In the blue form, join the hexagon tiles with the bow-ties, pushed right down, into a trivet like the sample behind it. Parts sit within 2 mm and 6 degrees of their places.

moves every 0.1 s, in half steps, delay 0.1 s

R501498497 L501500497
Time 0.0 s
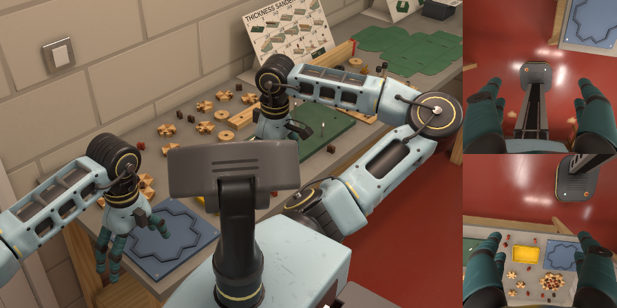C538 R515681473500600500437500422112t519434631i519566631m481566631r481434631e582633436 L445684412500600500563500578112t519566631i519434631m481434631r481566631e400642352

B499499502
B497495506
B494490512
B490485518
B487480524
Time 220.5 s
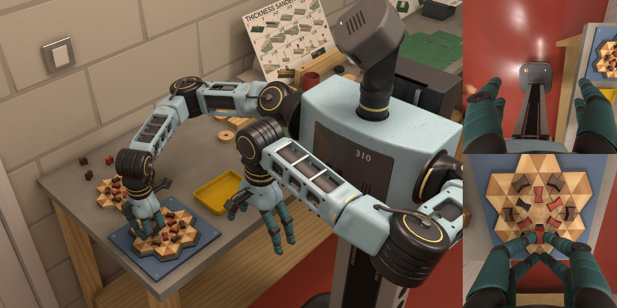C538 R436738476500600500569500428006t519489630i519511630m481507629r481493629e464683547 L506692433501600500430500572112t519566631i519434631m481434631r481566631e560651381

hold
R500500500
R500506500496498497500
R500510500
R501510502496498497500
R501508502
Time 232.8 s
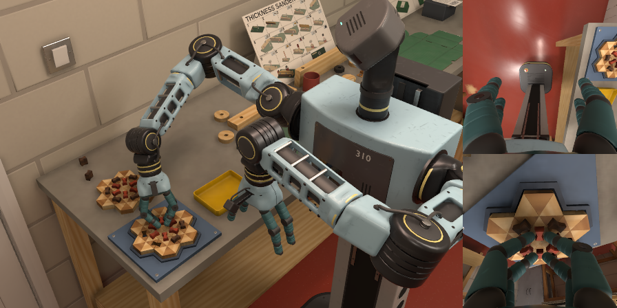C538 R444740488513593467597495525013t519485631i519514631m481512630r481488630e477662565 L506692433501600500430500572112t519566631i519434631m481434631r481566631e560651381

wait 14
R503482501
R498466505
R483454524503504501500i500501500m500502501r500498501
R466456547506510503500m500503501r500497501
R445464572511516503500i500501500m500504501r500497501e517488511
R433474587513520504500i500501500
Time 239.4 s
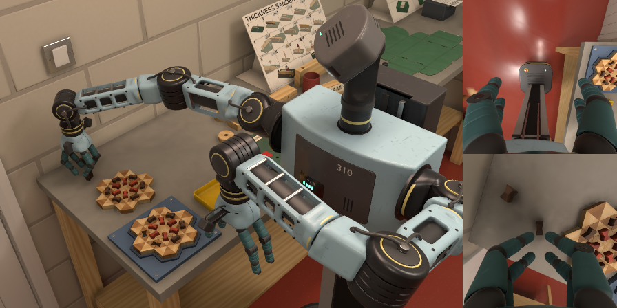C538 R380739542500600500597500475015t519485631i519516631m481516631r481485631e456674544 L494692421501600500430500572112t519566631i519434631m481434631r481566631e549651369

R504498500
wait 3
R504518500500498500500
R504534500
R504540500
R504532500
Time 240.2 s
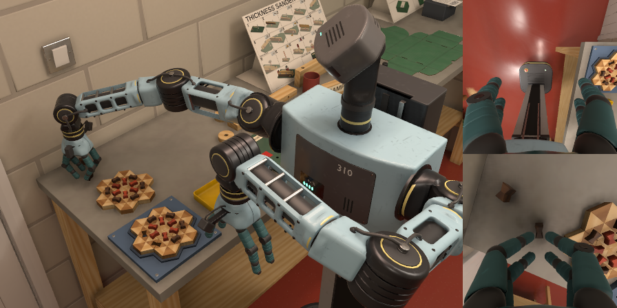C538 R380743542500600500597500476015t519485631i519516631m481516631r481485631e456675544 L494692421501600500430500572112t519566631i519434631m481434631r481566631e549651369

hold
R504506500
hold
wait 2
Rt500504500i500495500m500496500r500504500
hold
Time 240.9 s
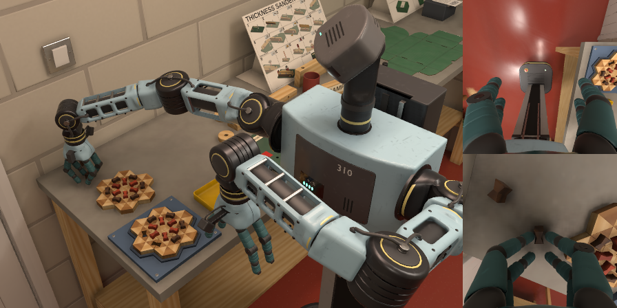C538 R380746543500600500597500476015t519485631i519516631m481516631r481485631e456676543 L494692421501600500430500572112t519566631i519434631m481434631r481566631e549651369

Ri500495500m500496500
Rt500501500i500498499
Rt500502499i500495498m500496498r500504498
hold
R504488500t500503499m500496499r500503499
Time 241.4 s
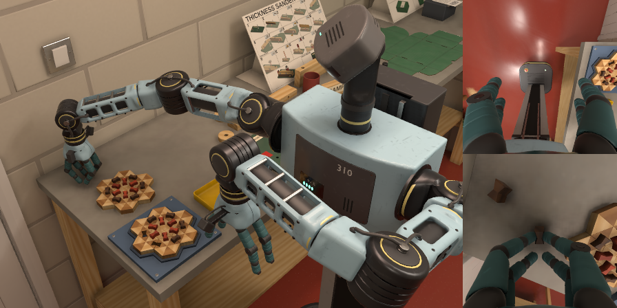C538 R380746542500600500597500476006t519488630i519511631m481510630r481490630e456676543 L494692421501600500430500572112t519566631i519434631m481434631r481566631e549651369

R504472500m500498500
R504448495
R510428488500498500500
R519422467500494500500
R535432437500488500500
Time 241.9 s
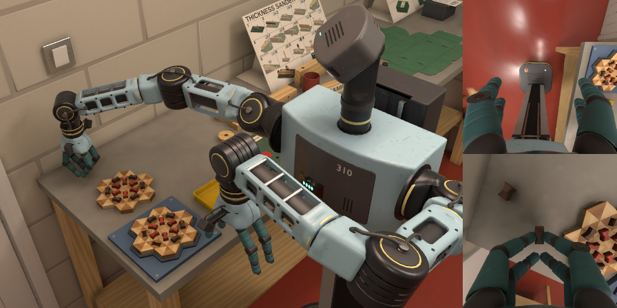C538 R381737541500600500597500476005t519489630i519510631m481508630r481492629e457673545 L494692421501600500430500572112t519566631i519434631m481434631r481566631e549651369

R547452408500484500500
R555470393500482500500
R557484385499480498500
R559490384499480498500
R560494381497478499500
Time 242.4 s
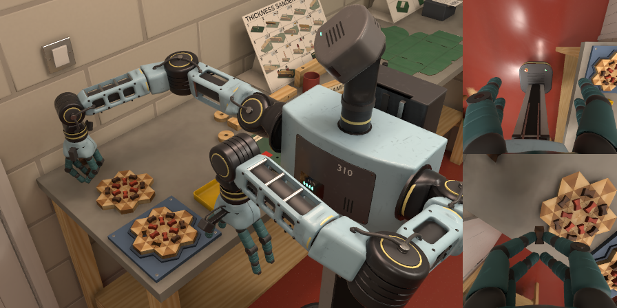C538 R390729521499600501599501489005t519489630i519510631m481508630r481492629e461666550 L494692421501600500430500572112t519566631i519434631m481434631r481566631e549651369

R559494384497478499500
R558494382497478499500
R558494382499480498500
R558494382499480498500
R559494384499480498500
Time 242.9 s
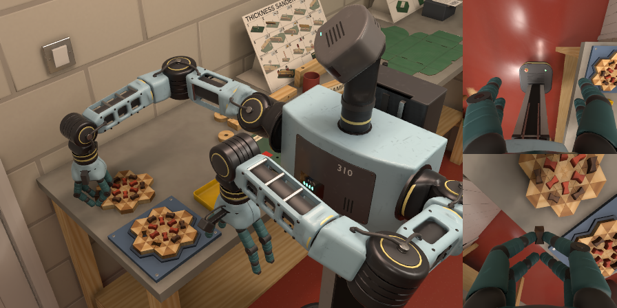C538 R402728496499600501600501504005t519489630i519510631m481508630r481492629e459668548 L494692421501600500430500572112t519566631i519434631m481434631r481566631e549651369

R557496385497480499500
R558498386497480499500
R553502394499482498500
R547506408500484500500e473542444
R536510427500486500500
